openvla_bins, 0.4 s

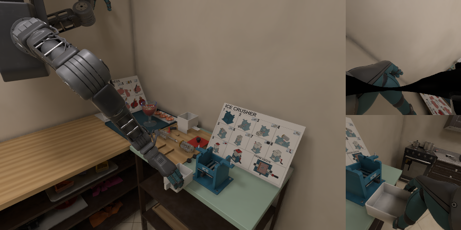R -1 264 846, 24 75 61, 70 30 -65, 78, tips 14 1 125, 21 94 125, 4 95 125, -12 88 122. L -480 -719 1349, 0 91 42, -78 26 -57, 96, tips 15 12 123, 21 -106 124, 4 -106 125, -13 -107 122. Base. Camera 1551, 0 -91 -42

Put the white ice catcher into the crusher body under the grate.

167 160 120 128 128 128 168 128 128 128 128 128 128 128 128 128 128 128 128 128 128 128 128 128 128 255 128 128 128 128 128 128 128 128 128 128 128 128 128 128 128
